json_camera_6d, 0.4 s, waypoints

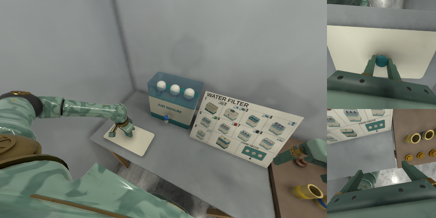R 421 184 332, 0 67 74, 91 30 -27, 110. L -218 154 679, 1 67 75, -82 -42 39, 31. Base. Head 24 48. Camera 640, 0 -67 -74
{"right": {"position": [0.421, 0.184, 0.332], "rotation": [0.406, -0.678, 0.613, 0.914, 0.301, -0.272], "gripper": 0.110}, "left": {"position": [-0.218, 0.154, 0.679], "rotation": [-0.570, 0.615, -0.545, -0.822, -0.420, 0.385], "gripper": 0.031}, "base": [0.000, 0.000, 0.000], "head": [0.417, 0.837]}

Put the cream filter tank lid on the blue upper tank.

{"right": {"position": [0.421, 0.184, 0.332], "rotation": [0.405, -0.678, 0.613, 0.914, 0.301, -0.272], "gripper": 0.110}, "left": {"position": [-0.217, 0.140, 0.662], "rotation": [-0.524, 0.637, -0.565, -0.852, -0.386, 0.355], "gripper": 0.021}, "base": [0.000, 0.000, 0.000], "head": [0.417, 0.837]}
